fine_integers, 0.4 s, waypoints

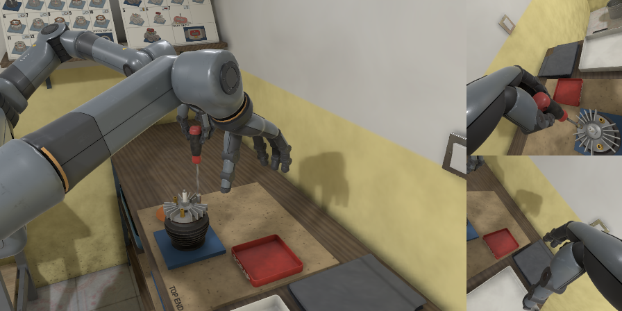R 514 -336 417, 0 1 -100, 94 35 0, 96, tips 17 -13 122, 29 106 123, 6 107 125, -18 107 121. L 548 14 352, -1 1 -100, -64 77 1, 23, tips 16 -28 123, 26 -69 125, 6 -65 123, -13 -40 59. Base. Camera 222 -862 738, 40 81 -43, 89 -45 -2
51388,-33610,41719,-17867,-25803,-98,9600,1691,-1277,12192,2906,10600,12348,560,10705,12460,-1798,10687,12106,54833,1389,35228,10672,-29460,-164,2291,1594,-2760,12319,2554,-6917,12483,560,-6484,12342,-1329,-4047,5910,0,0,0

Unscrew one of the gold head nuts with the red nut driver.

51455,-33509,41760,-17872,-25815,-95,9600,1682,-1267,12194,2905,10594,12350,560,10698,12462,-1797,10677,12109,54887,1400,35225,21830,-22522,-129,793,1872,-4064,12000,2467,-6007,12268,560,-6169,12240,-1326,-4137,5708,-1,-2,-1
